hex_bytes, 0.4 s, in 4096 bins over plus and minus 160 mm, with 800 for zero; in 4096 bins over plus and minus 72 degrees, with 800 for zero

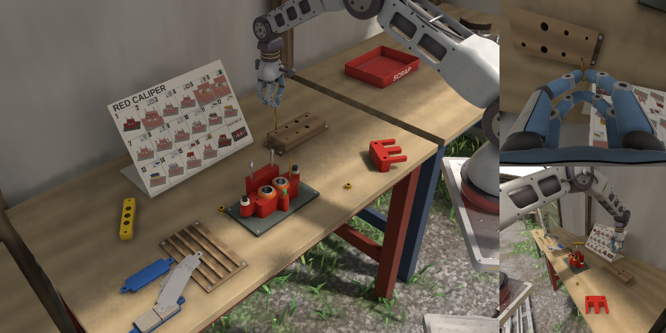R 32 770 1348, -1 100 0, -55 0 -83, 0, tips 18 -7 147, 18 9 147, -18 5 146, -18 -5 146. Base. Camera 1752, -3 61 79, 100 5 0

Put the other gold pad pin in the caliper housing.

974B7357C80980477CFFF800800800800800800800800800800800800800800800
